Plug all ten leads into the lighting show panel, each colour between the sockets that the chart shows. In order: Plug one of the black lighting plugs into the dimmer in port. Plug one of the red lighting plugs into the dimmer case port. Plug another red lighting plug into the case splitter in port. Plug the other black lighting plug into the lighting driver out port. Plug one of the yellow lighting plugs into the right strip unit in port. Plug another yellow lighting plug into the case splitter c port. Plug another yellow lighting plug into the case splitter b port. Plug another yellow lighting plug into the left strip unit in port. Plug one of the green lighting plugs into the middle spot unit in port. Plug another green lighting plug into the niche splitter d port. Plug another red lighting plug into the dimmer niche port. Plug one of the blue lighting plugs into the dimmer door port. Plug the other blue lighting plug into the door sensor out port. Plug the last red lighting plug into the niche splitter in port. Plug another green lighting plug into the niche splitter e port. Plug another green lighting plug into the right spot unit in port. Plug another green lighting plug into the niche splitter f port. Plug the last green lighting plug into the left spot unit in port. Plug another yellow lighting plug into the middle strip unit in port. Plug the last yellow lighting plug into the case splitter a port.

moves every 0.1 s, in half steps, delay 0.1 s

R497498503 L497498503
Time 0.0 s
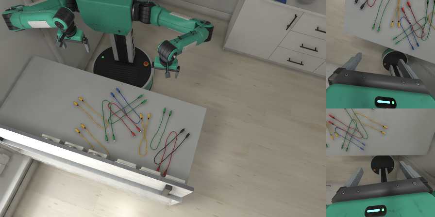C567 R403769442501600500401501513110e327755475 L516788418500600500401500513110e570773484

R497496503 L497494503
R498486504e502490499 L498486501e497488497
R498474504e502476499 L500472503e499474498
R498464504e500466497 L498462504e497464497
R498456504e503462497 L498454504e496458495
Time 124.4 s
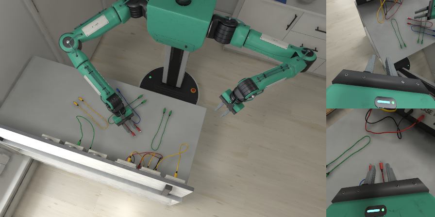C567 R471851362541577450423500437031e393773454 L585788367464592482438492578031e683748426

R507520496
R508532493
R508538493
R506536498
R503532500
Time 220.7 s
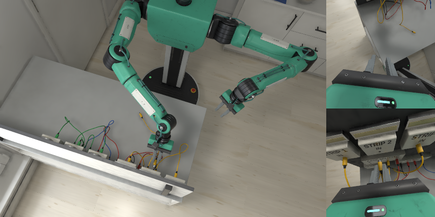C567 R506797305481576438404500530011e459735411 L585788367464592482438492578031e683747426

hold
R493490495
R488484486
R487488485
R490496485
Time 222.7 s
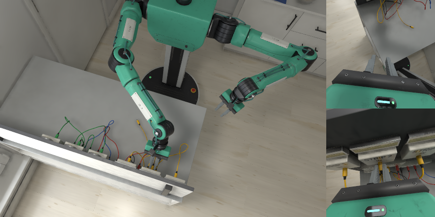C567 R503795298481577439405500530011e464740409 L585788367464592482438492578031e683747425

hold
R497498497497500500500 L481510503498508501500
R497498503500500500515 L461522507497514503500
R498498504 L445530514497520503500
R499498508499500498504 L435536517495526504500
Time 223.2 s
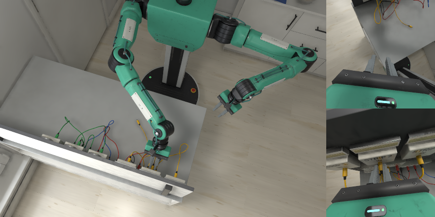C567 R503795298480577440405499530023e464740409 L581791367463591483443492582031e682746423

R505492527e490484504 L425542521494530505500
R510488547e480470507 L416548523494534505500
R516484566 L409552524494536505500
R516484582500500500503 L409552521495536507500
R510482596502498499500 L411552520497536508500
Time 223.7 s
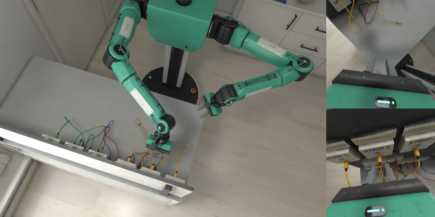C567 R506793308481577439405500530030e455731413 L558805372454589492472494596031e669744405

R500480606503498497500e444452528 L411552520497536508500
R483482608505496496500e434454534 L411552523497534508500
R469484607505496496500e422468539 L412552521497534508500
R452488603505494493500e412476545 L411554520497536508500
R440492595506494492500e407484552 L410552518497536508500
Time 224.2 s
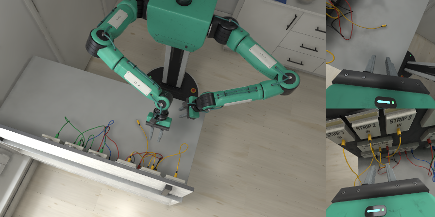C567 R502789336485578440404502527030e435720423 L534820378448585507506495600031e650749388

R432490589508492491500e404488561 L409552521498536510500
R431492588509492492500e407492566 L412552521499534508500
R429490586508492493500 L414550520499534508500
R429492586506492492500 L414550520499536508500
R428492585508492491500 L414552517501534507500
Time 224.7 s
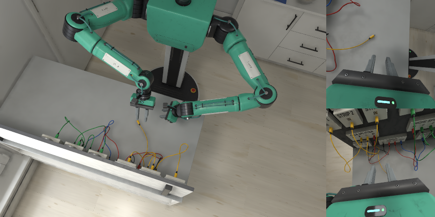C567 R484787359496582443402508520030e409718442 L510834383446581524538498592031e626763376

R427492586509492492500e418510591 L413552513501534507500
R428492585508492493500e426510597 L418548503502532509500
R429490586508490493500e427520604 L424544495501528507500
R431492585508490493500e431530609 L442536479501520504500
R431492585506492492500e440532614 L457524466500512503500
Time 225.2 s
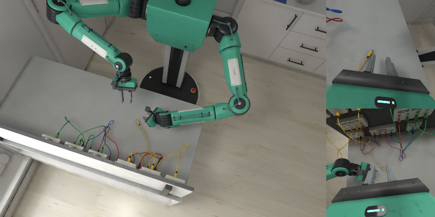C567 R465785381506586449402514512030e388722469 L488848383451577541564500577031e602778374

R432492586508492493500 L475516463500504503500
R434490585508490493500 L488506471
R432490584508490493500 L498502483
R431492585509490492500
R431492582508492493500
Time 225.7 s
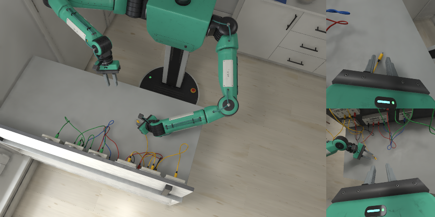C567 R446784404516588455402521505030e377736504 L483851376452576543566500575031e596782375

R436492578509492495500
R442492570507492496500
R452492558506492495500
R466494543506494498500
R475496530504496499500
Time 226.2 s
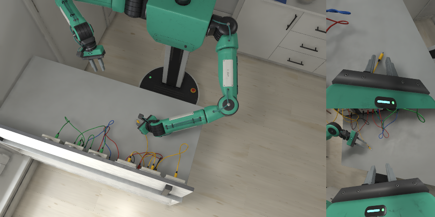C567 R430782422524589461403526499030e377749527 L483851376452577542566500575031e596781375

R486498518
hold
hold
hold
hold
hold
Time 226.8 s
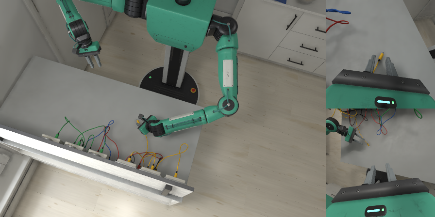C567 R427782425525589463404526498030e377751530 L483851376452577542566500575031e596781375

R506496500 L504498502
R507496499
hold
L503498500
hold
L501498502
L498506507
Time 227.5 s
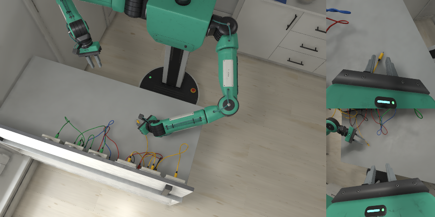C567 R428782425525589463404526498030e377750529 L483851375452577542566500575031e597781375

L493518514
L489530518500498500500e479514503
L486538518
L491540514500498500500
L498540510
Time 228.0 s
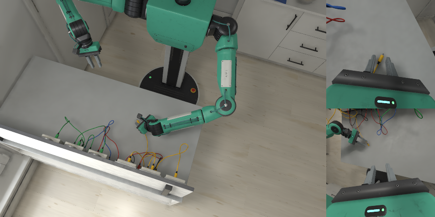C567 R427782425525589463404526498030e377750529 L480859379451577542566500576031e593786376

L501530504
L503522503
L503510500
L503504500
hold
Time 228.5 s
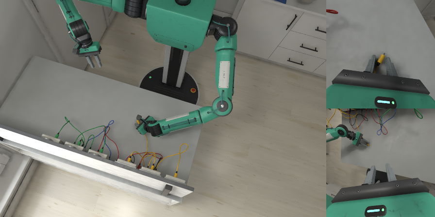C567 R428782425525589463403526498030e377750529 L480865380451576542565500576030e592789377

L503504500500500500470
hold
hold
hold
hold
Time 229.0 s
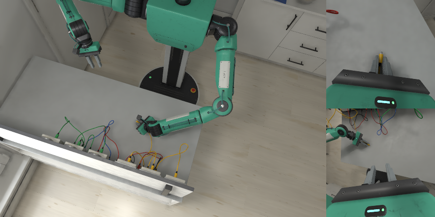C567 R428782425525589463403526498030e377750529 L480865379451576542565500576012e592790377

hold
L504482502500498500500
L510460499500494500500e515472490
L526440496500484500500e543456486
L544432496500472500500e567446486
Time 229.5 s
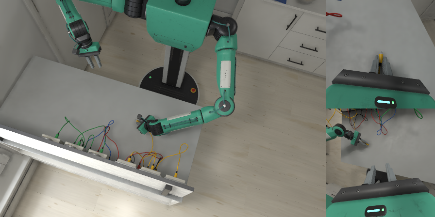C567 R427782425525589463404526498030e377750529 L482858379449576539561500579012e597784375

L561426491498460501500e589432489
L573426486500452500500e597420495
L579426484500446500500
L580428482500444500500
L581430480501444502500
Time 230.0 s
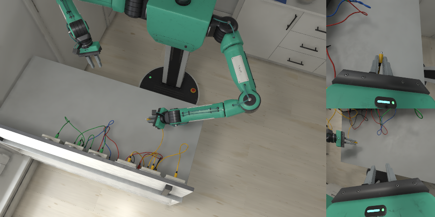C567 R428782425525589463404526498030e377750529 L501838375436576512520501598012e623761375

L582432473503442500500
L582434463502440499500
L580438451500442500500
L575442437500442500500
L567448425500440500500
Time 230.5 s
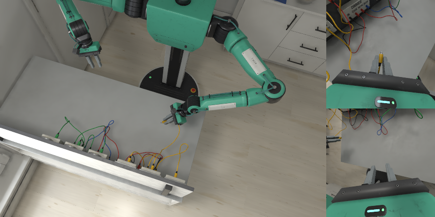C567 R428782425525589463404526498030e377750529 L522821363439576478467500594012e645752385

L544460408500438500500
L521476394500438500500
L494492391500440500500e445506468
L474504395497446500500e420510458
L465512397497450500500e409512457
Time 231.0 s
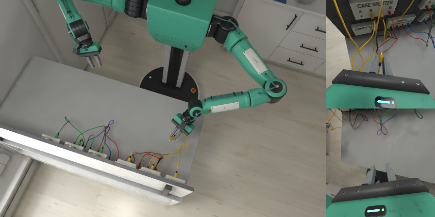C567 R428782425525589463403526498030e377750529 L526816335459576450422500563012e638753381

L464514399499454498500
L467516402500460500500
L470520409500466500500
L478524421498476501500e422518481
L486526435498484501500
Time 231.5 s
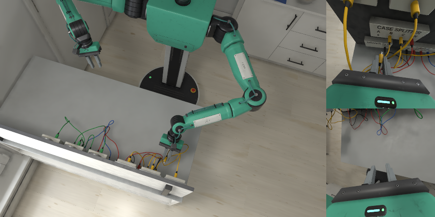C567 R427782425525589463403526498030e377750529 L517821309479576439406500533012e616758373

L494526454
L499522472500498500500
L501514486
hold
hold
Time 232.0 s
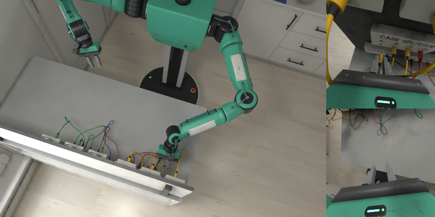C567 R428782425525589463403526498030e377750529 L517826302481576438404500529012e611761372

hold
hold
hold
L505490490
L510482481
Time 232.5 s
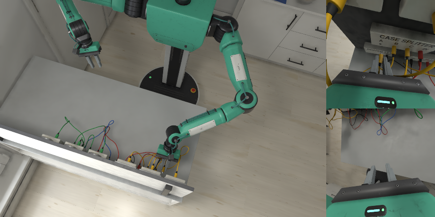C567 R428782425525589463404526498030e377750529 L517826301481576438404500529012e611761372

L506486479
L501494483
L498498486
L498498486
L498498489
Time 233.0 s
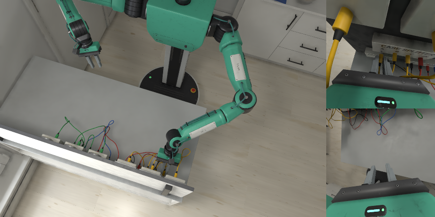C567 R428782425525589463404526498030e377750529 L517824296481576438404500530012e609760372

L498498489
L497496487
L497496484
L497498484
L497496487
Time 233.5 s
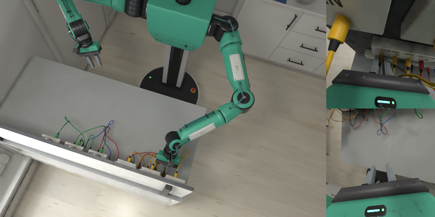C567 R428782425525589463403526498030e377750529 L516824294481577439404500529012e606761372

hold
hold
hold
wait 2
L499496496498500501500
L501498502500500500515e496492498
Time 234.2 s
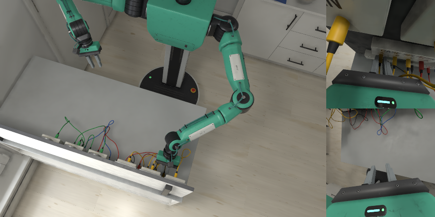C567 R428782425525589463403526498030e377750529 L516824294481577439404500529012e606761372

hold
hold
L503496503
L507494508
L510492523
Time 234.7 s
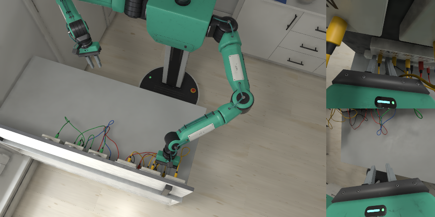C567 R427782425525589463404526498030e377750529 L516824294482577439404500529027e606760372

L514490541
L522488561
L526486575500500500503
L531482590e552486510
L532480597e550480512
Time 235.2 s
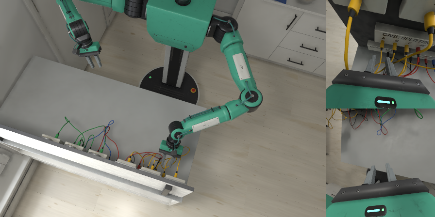C567 R428782425525589463404526498030e377750529 L521821311481577439404500529030e619757374

L530478604500500500500
L526474602497502500500
L516466600496502501500
L505458600494504502500e519484507
L493450594491504502500e503480500
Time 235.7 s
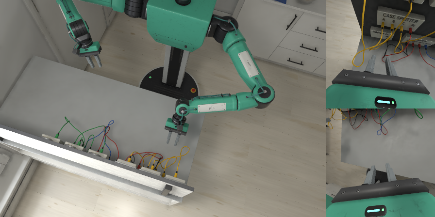C567 R428782425525589463404526498030e377750529 L526812338479574436405500531030e630754377

L482442588487506503503e490478498
Re499504496 L469436580484508506500e475476496
L460430573484508506500
L453424568483508507500
L455432564481508506500
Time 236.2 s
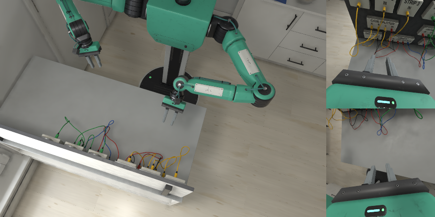C567 R428782425525589463403526498030e377750529 L517795359471563428407500538033e623747375

L460438554484508506500e447470491
L467448545487506506500
L477460534491504505500
L484472525493504504500
L493484514
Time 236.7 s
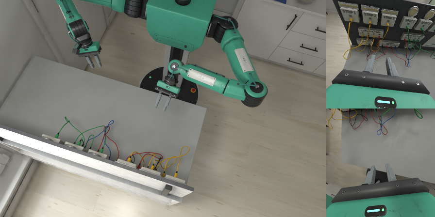C567 R427782425525589463404526498030e377750529 L508782370464553423409500542033e612742373

L500494506
hold
hold
hold
hold
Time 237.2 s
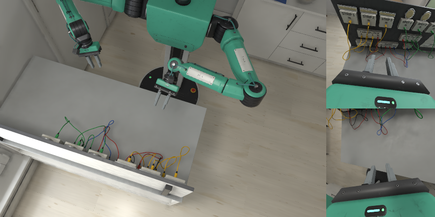C567 R428782425525589463404526498030e377750529 L508782370464553423410500543033e612741373

hold
hold
hold
hold
hold
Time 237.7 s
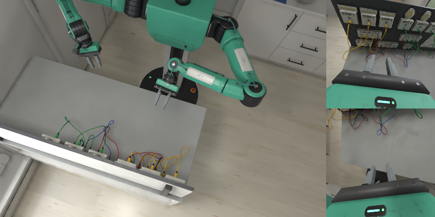C567 R428782425525589463404526498030e377750529 L508782370464553423410500543033e612741373

done
